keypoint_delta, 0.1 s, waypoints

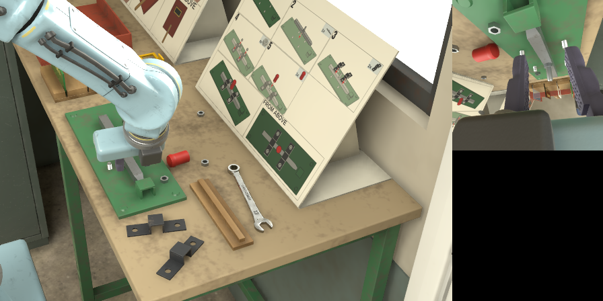R -121 677 879, -13 91 40, -95 1 -32, 34. Camera 1667, 1 60 80, 100 -2 0

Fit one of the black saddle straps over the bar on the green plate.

R517504454508504492506503498
